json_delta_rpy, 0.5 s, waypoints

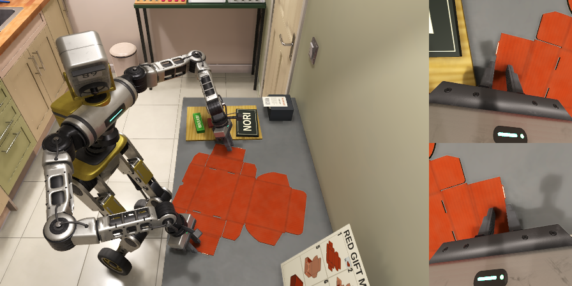R 547 -227 17, 36 14 -92, 14 -98 -10, 25. L 473 263 17, 38 -3 -92, 15 -98 9, 25. Base. Camera 824 -672 1053, -29 64 -71, 91 42 0

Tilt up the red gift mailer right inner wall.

{"right": {"position": {"x": -50.1, "y": -14.0, "z": 6.6}, "rotation": {"roll": 0.7, "pitch": 0.3, "yaw": -7.9}}, "left": {"position": {"x": 19.4, "y": -15.6, "z": 7.0}, "rotation": {"roll": -0.5, "pitch": -0.6, "yaw": -8.1}}, "base": {"forward": -0.1, "left": 0.0, "turn_left": 0.0}}
